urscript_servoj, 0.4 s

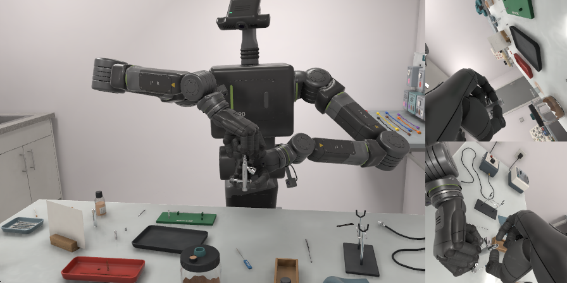R joints 108 39 -103 105 106 -45 -4, 446 -39 217, 2 4 -100, 38 92 5, 8, tips 17 31 106, 18 64 108, 7 44 73, -10 41 65, -22 40 59. L joints 47 36 -70 121 15 -26 -41, 450 -47 151, 92 -34 -22, 35 94 0, 0, tips 18 -35 106, 19 -55 108, 7 -45 62, -11 -43 55, -23 -42 51. Torso joints 369. Base. Camera 1377 -72 502, -97 -5 -24, -4 100 -4
servoj([1.8917, 0.6763, -1.7972, 1.8392, 1.8427, -0.7925, -0.0744]) # right
rq_move(234) # right
set_thumb([0.017, 0.031, 0.106]) # right
set_index([0.018, 0.064, 0.108]) # right
set_middle([0.007, 0.044, 0.073]) # right
set_ring([-0.010, 0.041, 0.065]) # right
set_little([-0.022, 0.040, 0.059]) # right
servoj([0.8266, 0.6313, -1.2218, 2.1051, 0.2657, -0.4618, -0.7101]) # left
rq_move(255) # left
set_thumb([0.018, -0.035, 0.106]) # left
set_index([0.019, -0.055, 0.108]) # left
set_middle([0.007, -0.045, 0.062]) # left
set_ring([-0.011, -0.043, 0.055]) # left
set_little([-0.023, -0.042, 0.051]) # left
set_torso([0.369])
set_base([0.000, 0.000, 0.0000])

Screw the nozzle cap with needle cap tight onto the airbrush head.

servoj([1.6059, 0.5171, -1.4473, 1.4521, 2.1677, -1.3355, -1.0313]) # right
set_thumb([0.017, 0.030, 0.107]) # right
set_middle([0.007, 0.044, 0.074]) # right
set_ring([-0.010, 0.040, 0.066]) # right
set_little([-0.021, 0.039, 0.059]) # right
servoj([0.8193, 0.6312, -1.2215, 2.1030, 0.2594, -0.4577, -0.7107]) # left
set_thumb([0.021, -0.055, 0.095]) # left
set_index([0.024, -0.034, 0.091]) # left
set_little([-0.022, -0.042, 0.050]) # left
set_torso([0.372])
set_base([0.000, 0.000, -0.0001])
